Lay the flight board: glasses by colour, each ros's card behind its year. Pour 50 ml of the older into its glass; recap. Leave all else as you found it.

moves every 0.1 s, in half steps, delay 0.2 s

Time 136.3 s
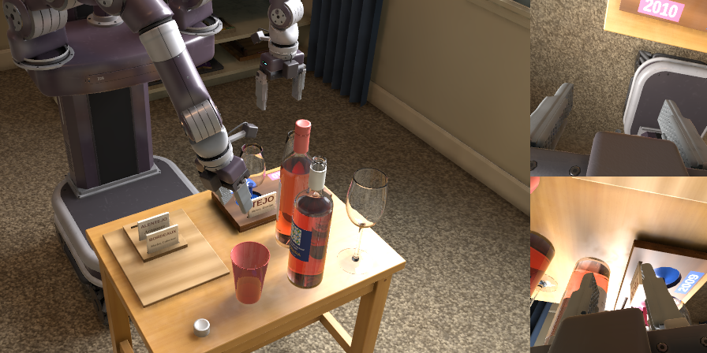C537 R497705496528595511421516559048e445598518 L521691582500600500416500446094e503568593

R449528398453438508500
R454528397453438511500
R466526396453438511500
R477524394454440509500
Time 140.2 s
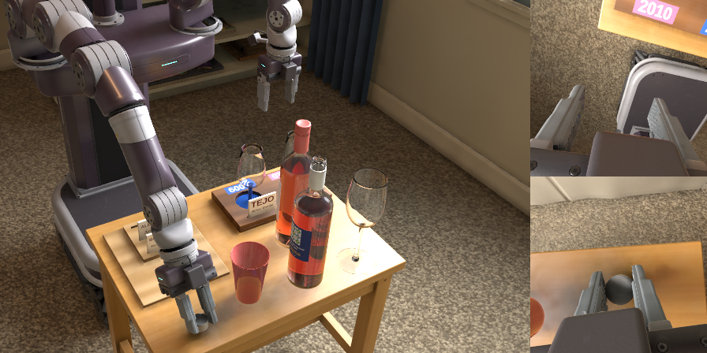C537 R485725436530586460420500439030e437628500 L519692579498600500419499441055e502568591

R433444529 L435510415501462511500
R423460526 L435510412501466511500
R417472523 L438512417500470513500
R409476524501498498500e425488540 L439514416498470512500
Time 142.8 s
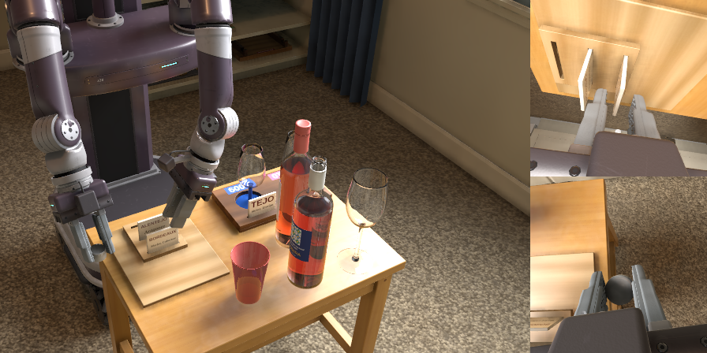C537 R438701453530587460421500439030e404600521 L465710490461589477552500414026e481603543

R500498500 L500516500
L501532498500500500497
L500534500
L500528503
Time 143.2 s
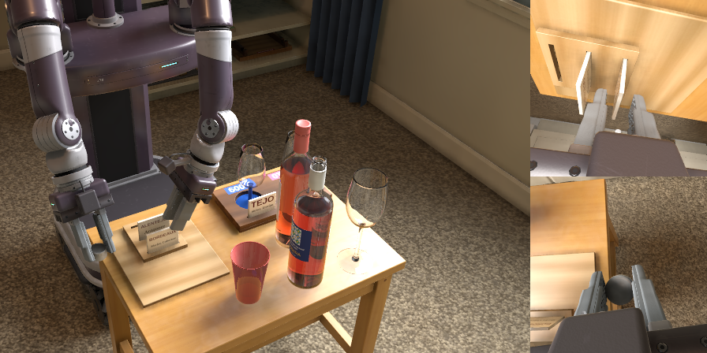C537 R438701453530587460421500439030e404600521 L465714490461589477552501414023e481606542

L500514503
hold
L500498500
L500498500498500499495
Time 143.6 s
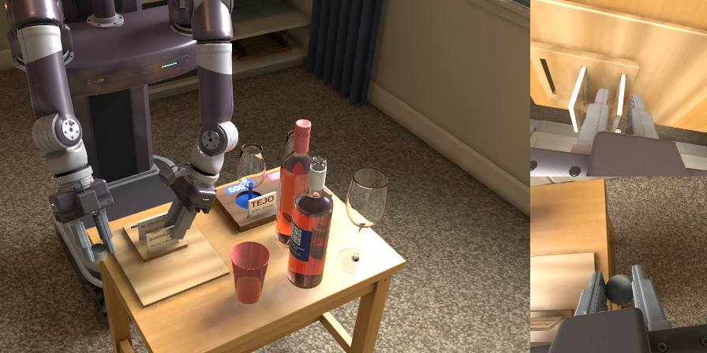C537 R438701453530587460421500439030e404600521 L465718490461589477552501414023e481609541

hold
L500498503500500500495
hold
L502498501500500500496
hold
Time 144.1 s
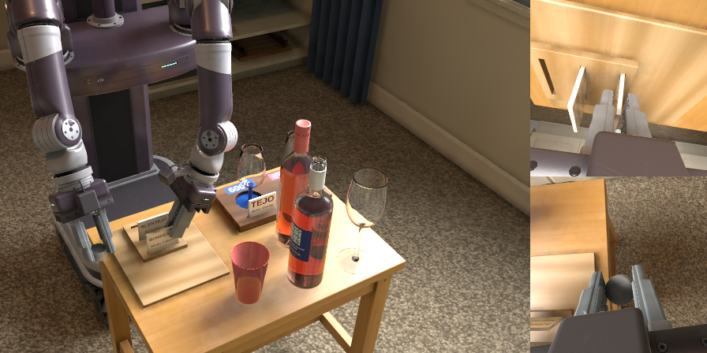C537 R438701453530587460421500439030e404600521 L465718490462589477552500414014e481609541

L499498502499500502497
L499498502
L500498503500500500497
hold
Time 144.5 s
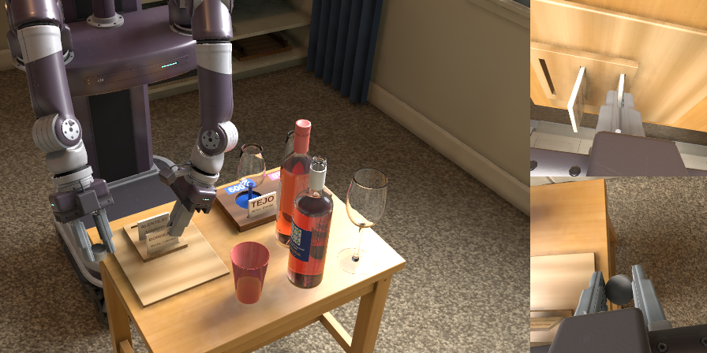C537 R438701453530587460421500439030e404600521 L465718490461589477552500414005e481609541

L499498502
L499498502500500500504
hold
hold
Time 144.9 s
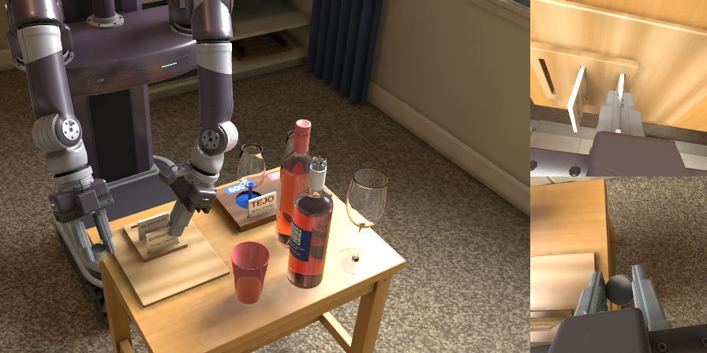C537 R438701453530587460421500439030e404600521 L465718490462589477552500415004e481609541

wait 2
L500476503
L506454505
L528442520
L549438534
L563438546
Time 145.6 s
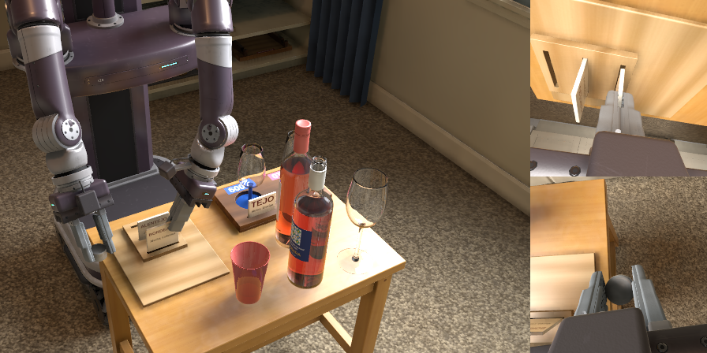C537 R438701453530587460421500439030e404600521 L466712491462589476552500415004e483602544

L570440551
L574444552
L578448550
L581454549
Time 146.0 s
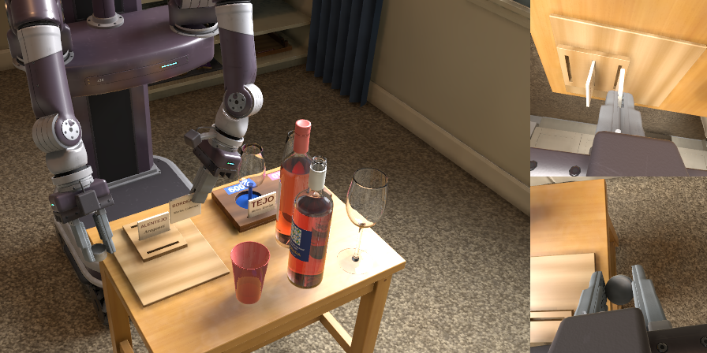C537 R438701453530587460421500439030e404600521 L479700499461589476552499415004e489592551

L584462549
L589472548
L595484545
L596498543
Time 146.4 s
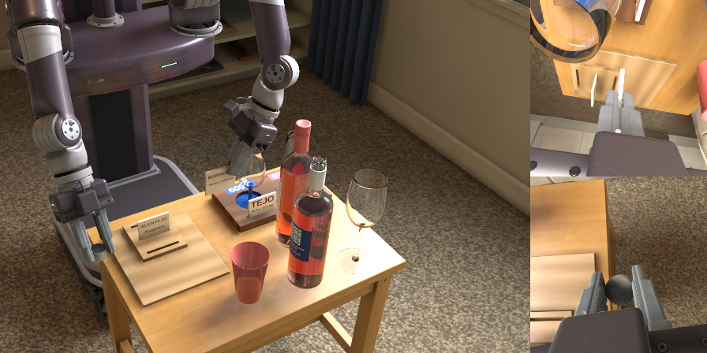C537 R438701453530587460421500439030e404600521 L499689510461589476552500415004e501584562

L597510542
L596518541500500500500
L590528541
L582544542
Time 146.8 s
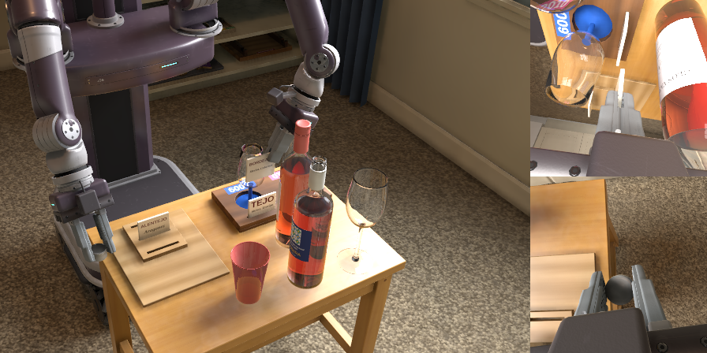C537 R438701453530587460421500439030e404600521 L518689518461589476552500414004e510586566

L570558543
L558568539
L548570533
L537558524
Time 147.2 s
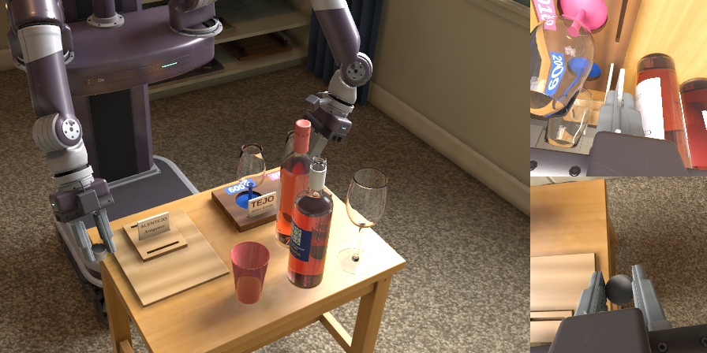C537 R438701453530587460421500439030e404600521 L537700528461589476552500414004e525600571

L523538516
L511520509
hold
hold
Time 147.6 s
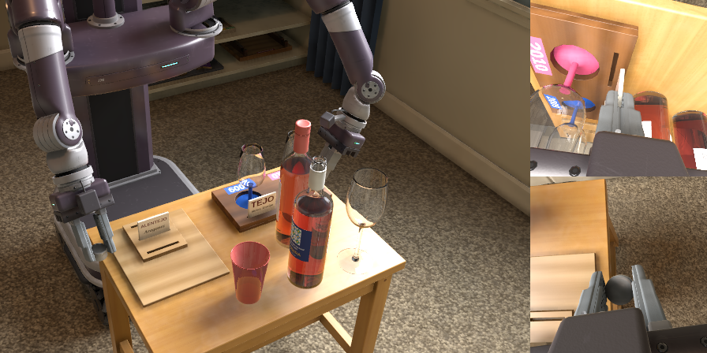C537 R438701453530587460421500439030e404600521 L544710532461589476552500414004e530608572

hold
L496500502498500503500
L492504504495500506500
L491510505494502508500
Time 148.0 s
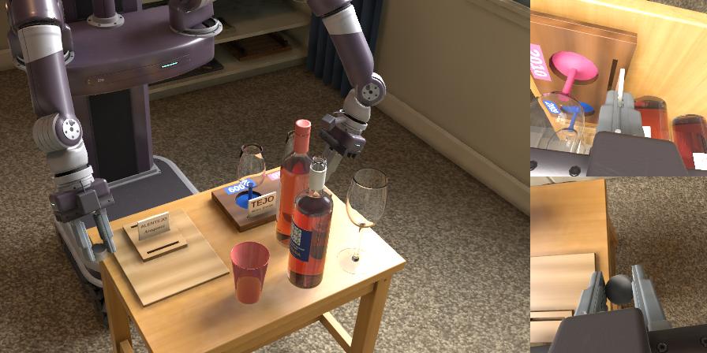C537 R438701453530587460421500439030e404600521 L545711533461589476552500414004e530609572

L492514507495502509500
L496512505498500506500
L498508503
L495506503
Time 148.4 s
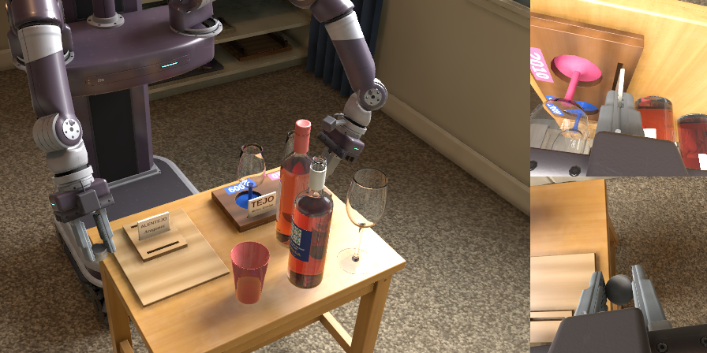C537 R438701453530587460421500439030e404600521 L543714534455585474551500414004e532613574

L495504506500500500500
L494504508
L494504508
L494504508
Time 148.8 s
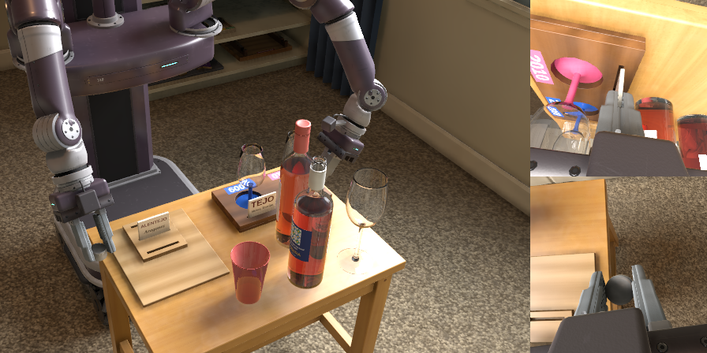C537 R438701453530587460421500439030e404600521 L543715534456585473551499414004e532613574

L495504506
L497500507
L501500506
L505500504
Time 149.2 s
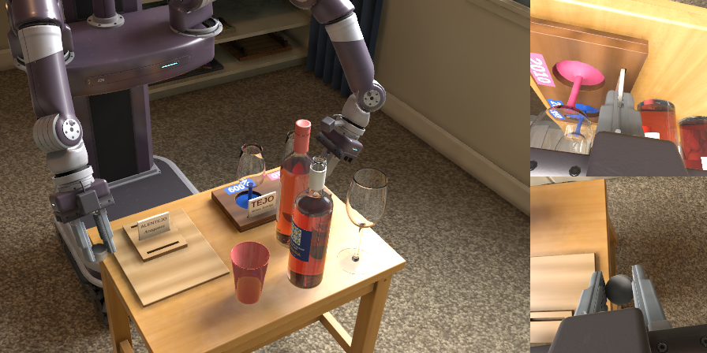C537 R438701453530587460421500439030e404600521 L543716535456585473551499414004e532613574

L507500503501500498500
L504500501502500497500
L504500498503500493500
L501502498506500489500
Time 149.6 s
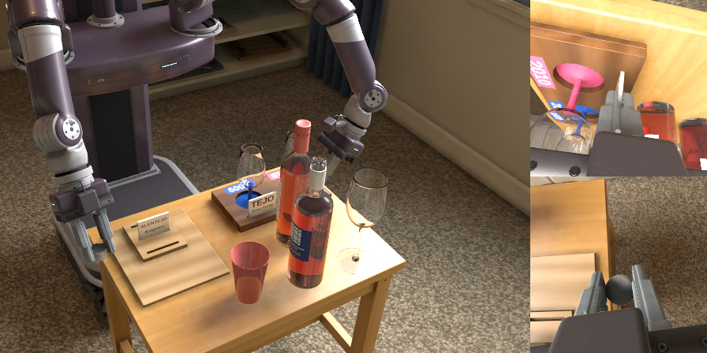C537 R438701453530587460421500439030e404600521 L544716536455586474551500414004e533614574

L500502497504500488500
L497504498503500493500
L497504498
L497504497
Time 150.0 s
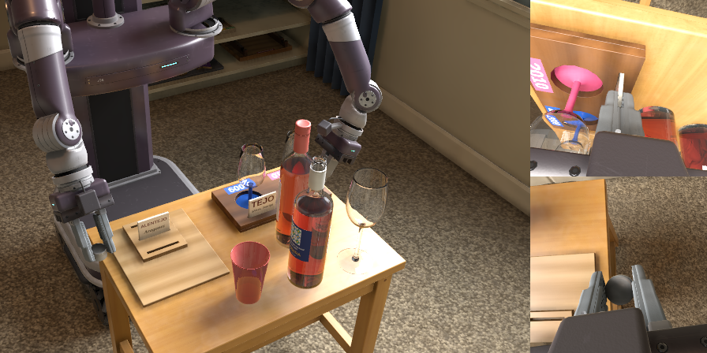C537 R438701453530587460421500439030e404600521 L543717535461589477551500414004e531612573

hold
hold
hold
L498500499498500499512
hold
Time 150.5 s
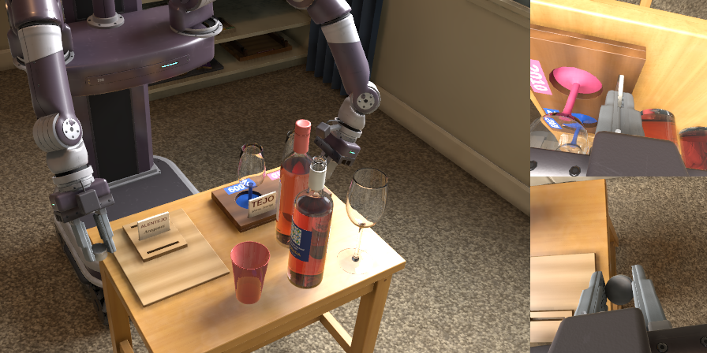C537 R438701453530587460421500439030e404600521 L543718535461589477551501414004e531612572

L498500499
hold
L502494501
L509476505
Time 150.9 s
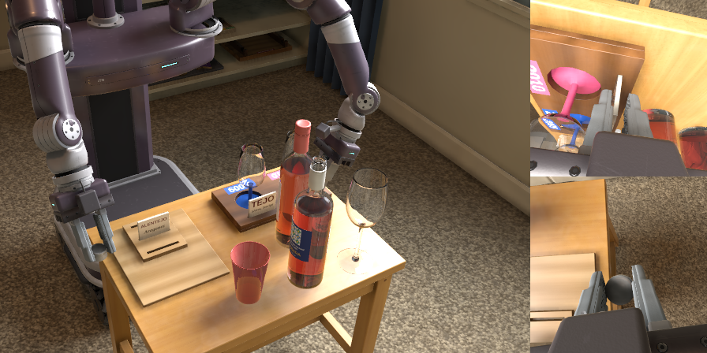C537 R438701453530587460421500439030e404600521 L543718534461589477551500414016e531612572

L521452506500502500500
L527430504500506497500
L527422501499514492500
L516438503498528483500
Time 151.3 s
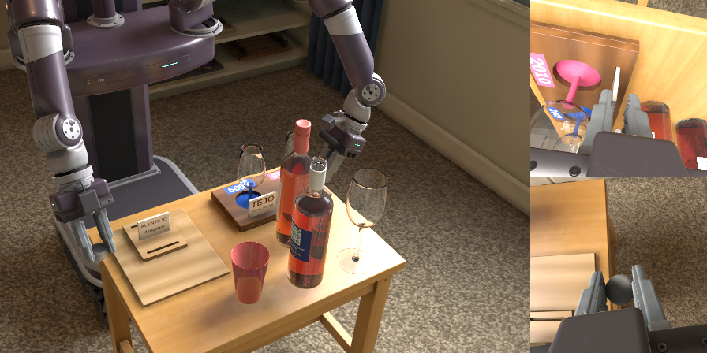C537 R438701453530587460421500439030e404600521 L547709535462590477550499413016e530606574

L505460504496542476500
L499470504496548473500
L496468505495550471500
L491462505495550471500
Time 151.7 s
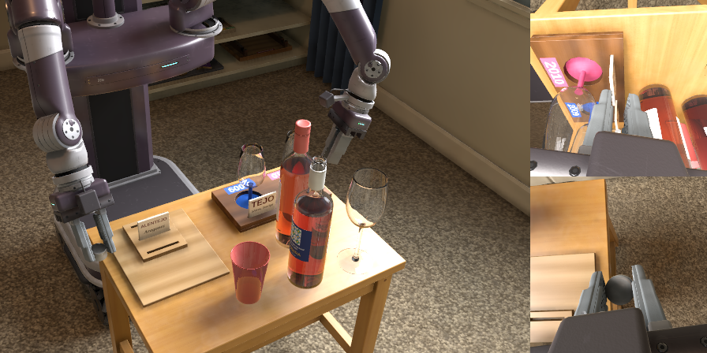C537 R438701453530587460421500439030e404600521 L549699536470594483527491404016e527599574

L486456504494548472500
L480458502496548473500
L476462501497548472500
L472468500497548472500
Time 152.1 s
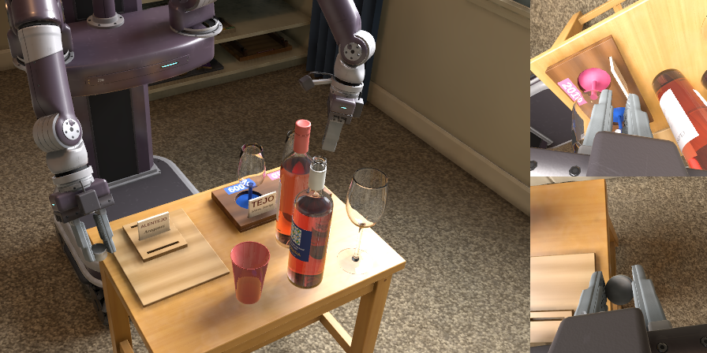C537 R438701453530587460421500439030e404600521 L547690537488599487482485403016e516584575

L467470499494548472500
L458472502494548472500
R499498502 L451472504497548472500
L445472505495548471500
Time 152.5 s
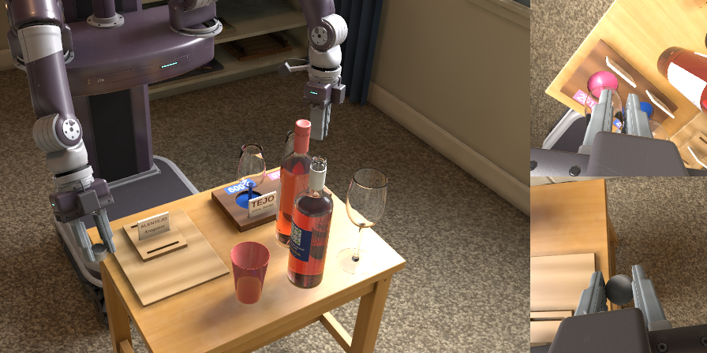C537 R438701453530587460421500439030e404600521 L540684536504599485450489414016e508577577

L446472500490544471528
L465476480478530470500
L487478459465516467540
L496476448457510468527
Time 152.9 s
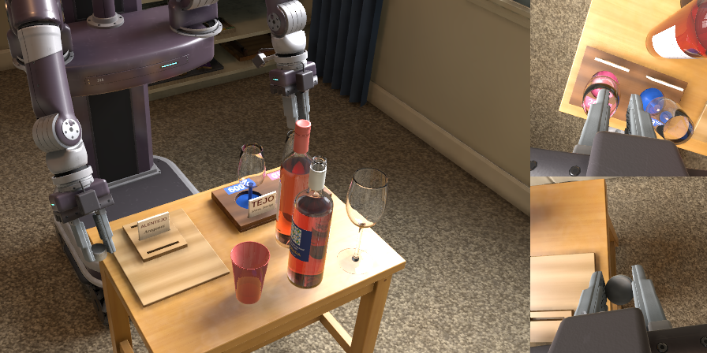C537 R438701453530587460421500439030e404600521 L529678536520595474422499437037e494568582

L495476442455506469533
L488480439455502469500
L480486435460494470500
L461502430475476477500
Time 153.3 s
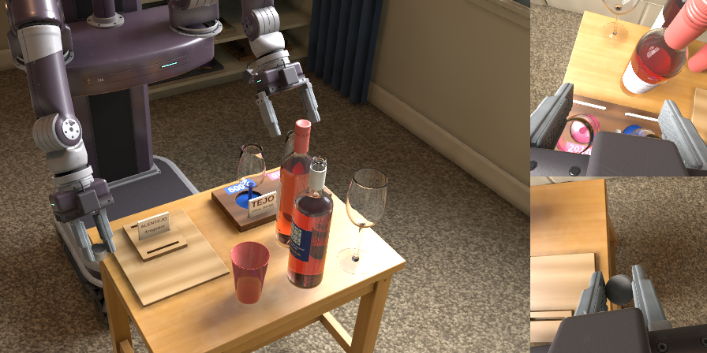C537 R438701453530587460421500439030e404600521 L527673523541571442418500443094e488570581

L445518425487456484500
L438518417492448488500
L443508408493446489500
L461508402495448491500
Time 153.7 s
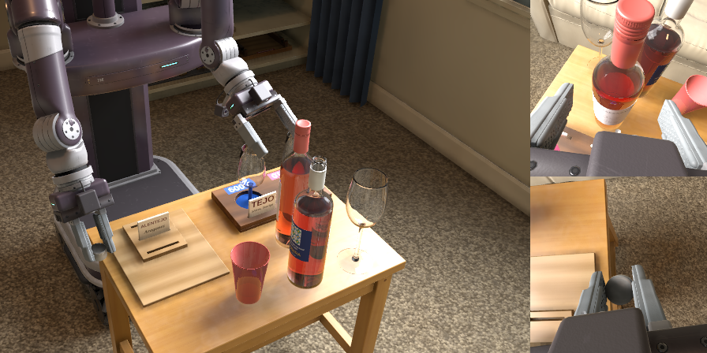C537 R438701453530587460421500439030e404600521 L517675506566556449437502422094e475580562

L480512400493450492500
L506524413492456494500
L528532430494462495500
L534530451494472495500
